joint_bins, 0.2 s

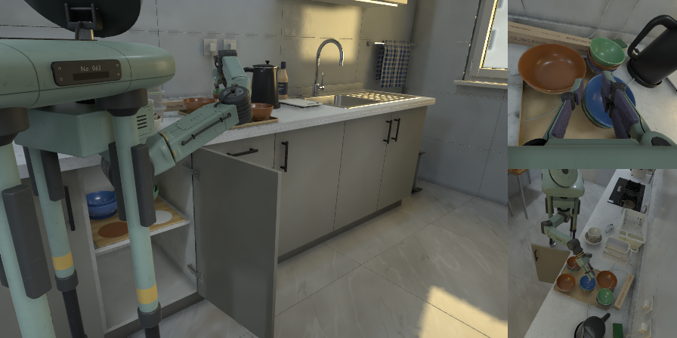R joints 32 109 -78 66 -79 50 -16, 987 160 968, 69 51 -52, 70 -66 28, 30. Torso joints 434. Base. Camera -393 -631 1150, 86 39 -34, 42 -91 2

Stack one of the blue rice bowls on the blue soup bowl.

125 125 124 128 125 123 129 65 128 128 128 128
